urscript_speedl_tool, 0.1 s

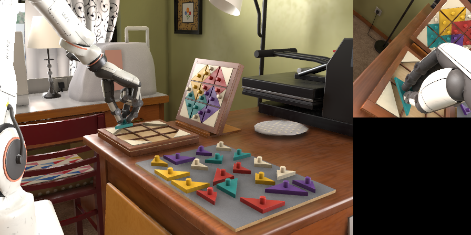R -179 296 1182, 4 100 0, 81 -3 58, 1, tips 20 58 176, 34 75 178, 9 84 178, -15 61 80, -31 59 72. Camera 371, 0 24 97, 100 0 0

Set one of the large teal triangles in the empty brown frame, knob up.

speedl(in_tool([0.011, -0.011, 0.020, 0.05, -0.06, 0.08]), a=5)
rq_move(255)
set_thumb([0.000, 0.000, 0.000])
set_index([0.000, 0.000, 0.000])
set_middle([0.000, 0.000, 0.000])
set_ring([0.000, 0.000, 0.000])
set_little([0.000, 0.000, 0.000])
